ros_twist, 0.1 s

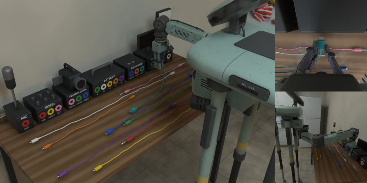R 720 -250 55, 0 0 -100, 1 -100 0, 19. Base. Camera -337 893 905, 61 -57 -55, -68 -74 0

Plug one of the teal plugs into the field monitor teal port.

twist: {linear: {x: 0.006, y: -0.003, z: -0.001}, angular: {x: 0.00, y: 0.00, z: 0.00}}
gripper: {position: 0.000}
cmd_vel: {linear: {x: 0.000, y: 0.000}, angular: {z: 0.00}}
